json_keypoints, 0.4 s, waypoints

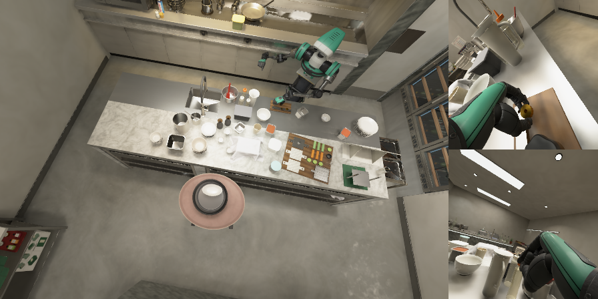R 517 -398 284, 68 48 -55, 63 1 78, 0, tips 21 44 80, 18 48 125, 6 43 75, -10 40 66, -22 39 60. L 590 -48 58, 0 1 -100, -72 70 0, 22, tips 15 -26 125, 25 -64 125, 6 -62 125, -10 -41 57, -22 -42 51. Base. Camera 2076 363 1925, -30 -22 -93, -69 73 5
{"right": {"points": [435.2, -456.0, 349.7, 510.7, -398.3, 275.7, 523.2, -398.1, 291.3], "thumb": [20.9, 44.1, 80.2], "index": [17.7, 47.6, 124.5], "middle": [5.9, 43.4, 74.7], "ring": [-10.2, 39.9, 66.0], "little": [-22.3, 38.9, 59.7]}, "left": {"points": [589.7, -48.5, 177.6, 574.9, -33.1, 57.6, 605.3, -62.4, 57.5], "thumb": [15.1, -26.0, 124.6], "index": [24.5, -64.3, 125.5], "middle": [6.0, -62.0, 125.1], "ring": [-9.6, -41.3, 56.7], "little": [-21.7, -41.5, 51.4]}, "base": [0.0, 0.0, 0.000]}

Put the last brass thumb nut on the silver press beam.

{"right": {"points": [435.0, -455.7, 349.9, 510.5, -398.0, 275.9, 523.0, -397.8, 291.5], "thumb": [20.9, 44.2, 80.2], "index": [17.1, 47.4, 124.5], "middle": [6.6, 43.7, 74.0], "ring": [-10.3, 39.9, 66.6], "little": [-22.3, 38.9, 59.6]}, "left": {"points": [610.0, -7.7, 189.9, 599.6, 2.3, 70.0, 619.8, -16.0, 69.9], "thumb": [16.1, -37.5, 121.6], "index": [23.4, -58.4, 123.7], "middle": [6.0, -58.4, 123.7], "ring": [-10.1, -42.4, 56.3], "little": [-21.4, -41.6, 51.1]}, "base": [-0.1, 0.0, 0.000]}
